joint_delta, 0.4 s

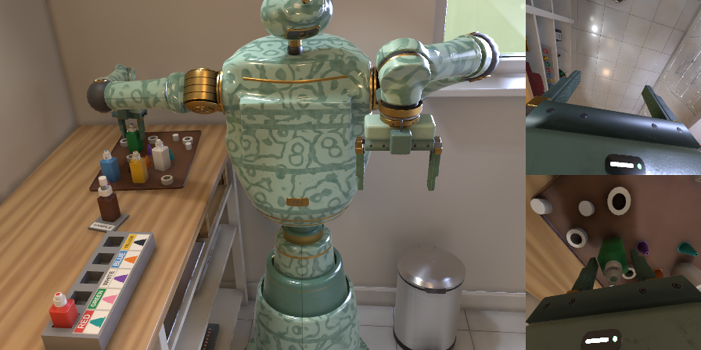R joints 136 98 58 78 -56 -98 -135, -284 -599 944, 1 -1 -100, 18 98 -1, 58. L joints 130 29 -108 71 161 -124 83, 534 207 1240, 0 0 -100, 0 100 0, 110. Torso joints 353. Base. Camera 1401 110 1746, -86 -14 -49, -12 99 -6

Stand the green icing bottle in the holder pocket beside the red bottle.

R505501501499496508497480 B500500500
